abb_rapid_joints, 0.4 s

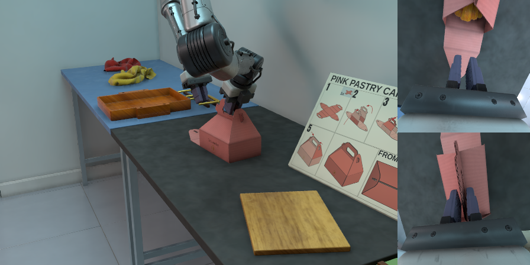R joints 28 33 -101 116 46 -63 -59, 102 -55 151, -40 26 -88, 55 83 0, 14. L joints -66 9 -31 111 -44 -24 18, -57 53 137, 40 -26 -88, -55 -83 0, 13. Torso joints 626. Base. Camera 640 -1347 556, -43 84 -33, 90 44 -3
T_ROB_R: MoveAbsJ [28.0,33.4,-100.9,116.3,46.4,-63.1,-58.9], vmax, fine, tool0;
T_ROB_R: g_MoveTo 13.9;
T_ROB_L: MoveAbsJ [-66.3,8.6,-31.4,111.2,-43.9,-24.3,18.0], vmax, fine, tool0;
T_ROB_L: g_MoveTo 12.8;
Set_torso [625.9];
Set_base [0.0,0.0,0.0];

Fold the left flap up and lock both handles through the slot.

T_ROB_R: MoveAbsJ [28.1,33.4,-100.8,116.3,46.5,-63.1,-59.0], vmax, fine, tool0;
T_ROB_R: g_MoveTo 0.0;
T_ROB_L: MoveAbsJ [-65.5,16.2,-32.9,98.1,-81.2,-18.0,64.6], vmax, fine, tool0;
Set_base [-0.2,0.1,0.0];
